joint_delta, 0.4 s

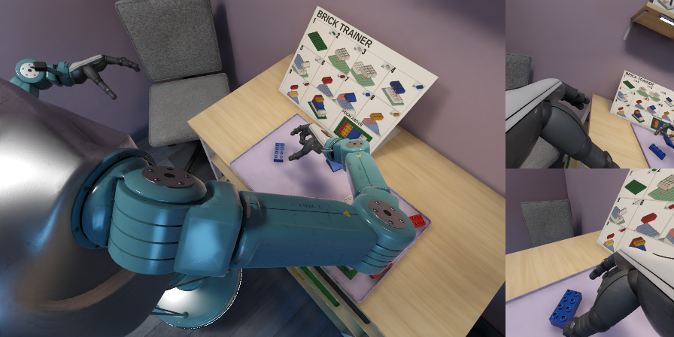R joints 46 60 -74 73 -34 37 140, 463 -283 66, -20 67 -72, 96 29 0, 52, tips 15 1 125, 15 93 126, 6 43 74. L joints -14 33 17 119 95 -53 13, 386 232 220, 5 -91 -41, -100 -2 -8, 96, tips 15 12 123, 21 -106 124, 4 -106 125. Torso joints 357. Base. Camera 22 -382 748, 41 24 -88, 41 -91 -5

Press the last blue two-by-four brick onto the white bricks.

R473470493517496445490501t500500500i500500500m500500499 L500500500500499500501500 B500500500
